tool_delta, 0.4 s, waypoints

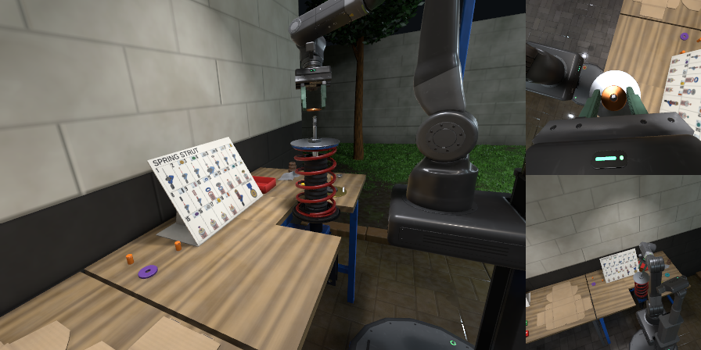R 157 36 803, -7 87 -49, -99 0 15, 47. Base. Camera 418, -2 30 95, 100 8 0

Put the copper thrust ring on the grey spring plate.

R501499508501501499490 B500500500
